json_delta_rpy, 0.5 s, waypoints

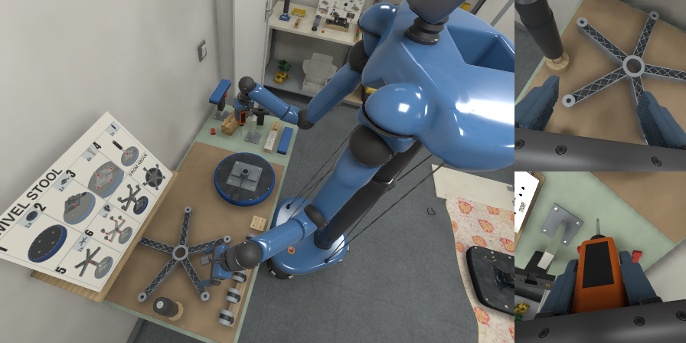R 539 -252 258, 13 -15 -98, 74 68 0, 46. L 470 514 260, 63 13 -77, 21 -98 0, 94. Base. Camera 310 678 1129, 7 -57 -82, -97 -22 7

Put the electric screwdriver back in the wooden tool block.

{"right": {"position": {"x": 83.7, "y": -102.3, "z": -4.1}, "rotation": {"roll": -0.4, "pitch": -0.4, "yaw": -39.4}, "grip": 0.39}, "left": {"position": {"x": -0.1, "y": 0.0, "z": -0.1}}, "base": {"forward": 0.0, "left": -0.1, "turn_left": 0.0}}
